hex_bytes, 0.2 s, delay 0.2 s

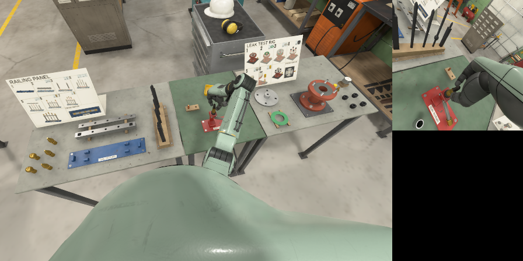R 100 734 602, 0 100 0, -67 0 74, 9, tips 19 36 148, 21 77 150, 8 52 83, -13 48 77. Base. Camera 1791, 0 86 52, 100 0 0

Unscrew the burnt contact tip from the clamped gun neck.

8018098077ED7F4B79ECF8008008008008008008017F7816800800800800800800
